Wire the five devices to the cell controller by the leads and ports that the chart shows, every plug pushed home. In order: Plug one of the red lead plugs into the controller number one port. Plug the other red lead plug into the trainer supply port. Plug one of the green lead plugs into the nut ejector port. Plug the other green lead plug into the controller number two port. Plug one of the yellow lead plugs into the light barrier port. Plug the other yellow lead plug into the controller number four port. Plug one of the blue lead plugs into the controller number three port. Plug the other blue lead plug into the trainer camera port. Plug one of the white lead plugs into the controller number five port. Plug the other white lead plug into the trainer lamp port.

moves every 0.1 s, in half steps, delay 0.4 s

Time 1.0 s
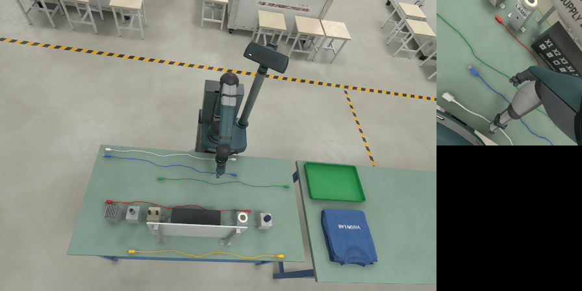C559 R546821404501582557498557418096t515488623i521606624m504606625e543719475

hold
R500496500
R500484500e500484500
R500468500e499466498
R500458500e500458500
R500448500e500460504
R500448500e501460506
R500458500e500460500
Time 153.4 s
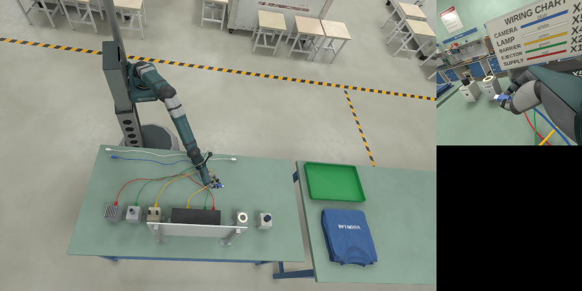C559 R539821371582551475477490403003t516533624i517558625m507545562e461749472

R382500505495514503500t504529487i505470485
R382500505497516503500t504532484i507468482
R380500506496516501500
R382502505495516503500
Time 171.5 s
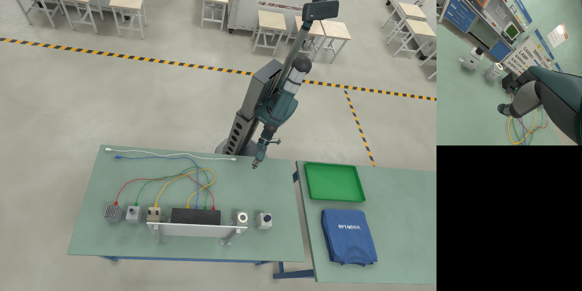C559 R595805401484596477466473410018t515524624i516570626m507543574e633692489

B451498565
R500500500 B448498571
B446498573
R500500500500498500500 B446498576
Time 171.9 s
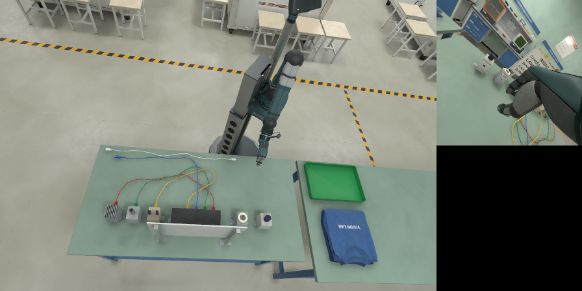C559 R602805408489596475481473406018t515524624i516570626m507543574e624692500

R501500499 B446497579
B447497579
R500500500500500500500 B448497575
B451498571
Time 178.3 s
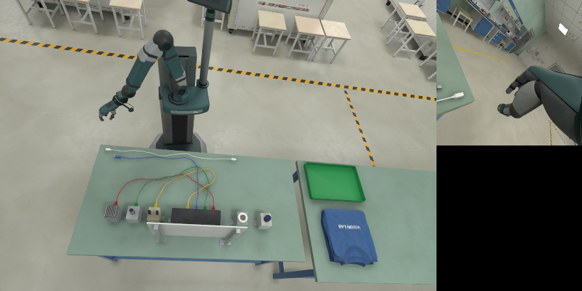C559 R372805463473596493416473453018t515524624i516570626m507543574e457692507

R525528467515476508500
R535538451520466510500
R541544443523460514500
R544546440524456515500
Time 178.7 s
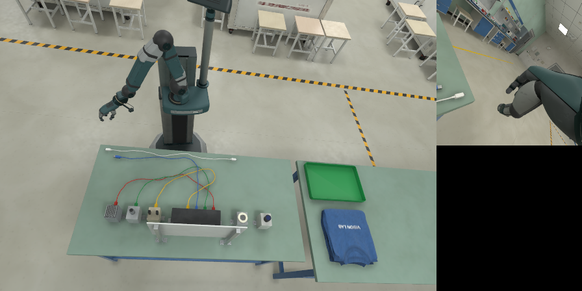C559 R372805462473596493417473452018t515524624i516570626m507543574e457692507

R545544437524456517500
R548542439524456517500
R549544438523456518500
R552546439521456519500
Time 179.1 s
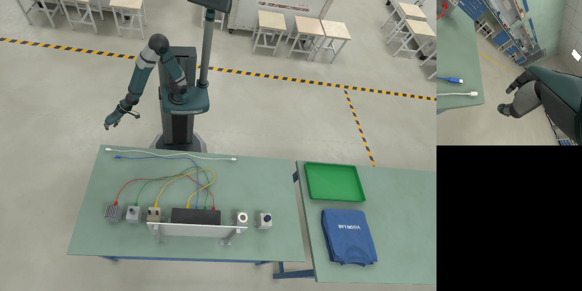C559 R381815451463593501439477424018t515524624i516570626m507543574e451695499

R553550441521456521500
R549552444521458519500
R544552448518462517500
R537542457513470515500
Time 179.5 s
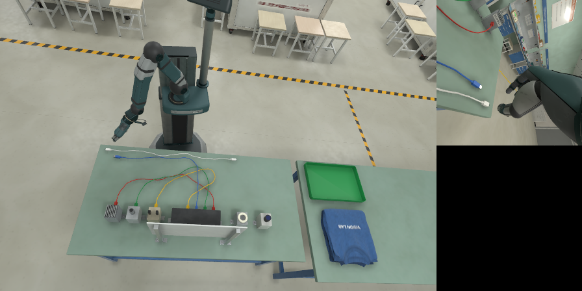C559 R389823440451587503467485407018t515524624i516570626m507543574e447698491

R528532470508478512500
R519518481504486507500
R509508489
R504502494500498500500
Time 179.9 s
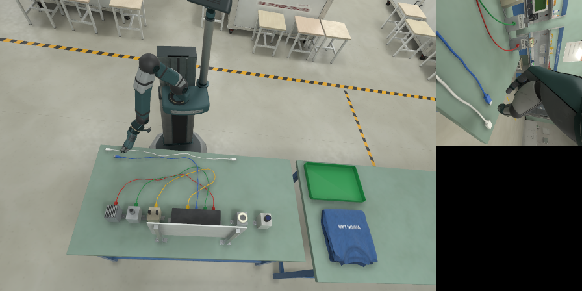C559 R398834429439579499497497400018t515524624i516570626m507543574e443705478

hold
R502500499
hold
R498502501
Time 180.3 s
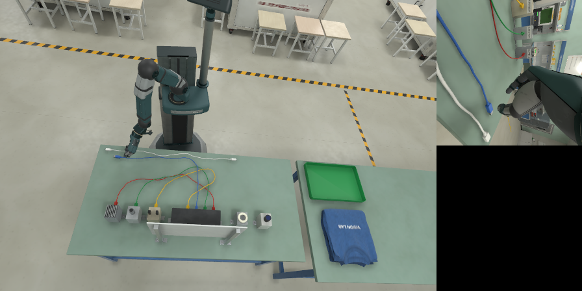C559 R401837425435576496506500400018t515524624i516570626m507543574e442709472

R483514499500504500500
R466528498501508497500
R458536499501510496500
R458536501499510498500
R463538501499508498500
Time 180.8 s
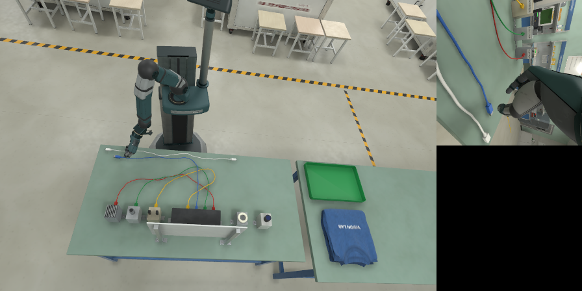C559 R400838425435576496506500400018t515524624i516570626m507543574e442709472

R469540502499506498500
R479534500500504500500
R490526501
R496514501
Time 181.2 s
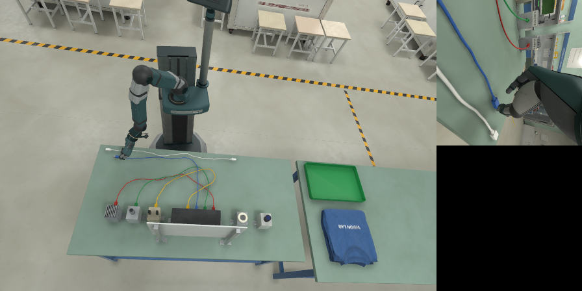C559 R392845425437577501499500400018t515524624i516570626m507543574e436715468

hold
hold
Rt500504500i500495500
hold
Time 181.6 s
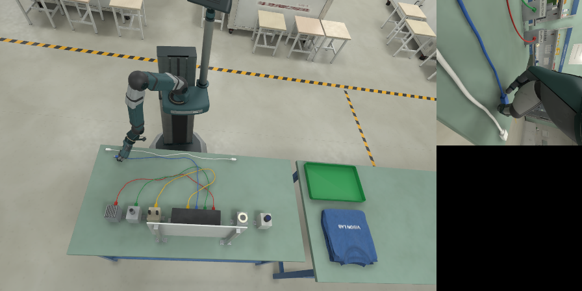C559 R388852425437578502496500400018t515524624i515569625m507543574e430722465

Rt500504500i500494500
Rt500504500i500494500
Ri500494500
Rt500504500i501493499
Rt500504500i501492499
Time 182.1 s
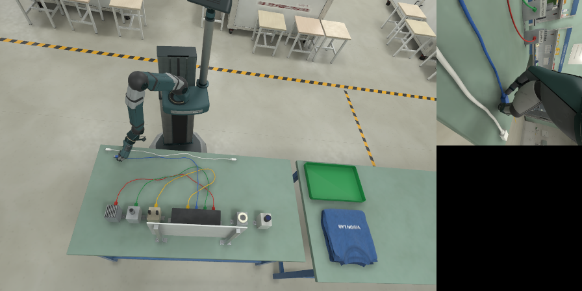C559 R388852425437578502496500400013t515527624i515566626m507543574e430723465

hold
Rt500499500i500499500
Rt501512496i502487495m500500499
Rt503525490i505475488m500500497
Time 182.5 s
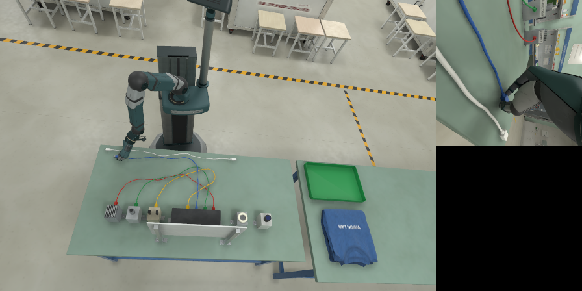C559 R388852425437578502496500400006t515531624i515561626m507544574e430722465

Rt504534484i507467482
Rm500500497
Rm500500497
R499486498m500500497
